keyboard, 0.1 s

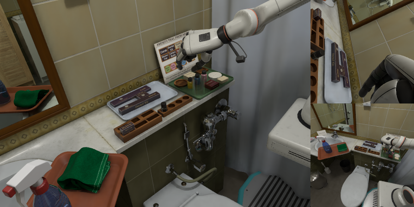R 83 441 914, -26 83 49, -96 -28 -4, 19, tips 21 38 177, 21 95 179, 9 61 105, -14 57 94, -30 55 85. Base. Camera 577, -6 55 83, 99 12 0

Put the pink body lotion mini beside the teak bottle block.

> d4 f1 w4 k1 e1 x1
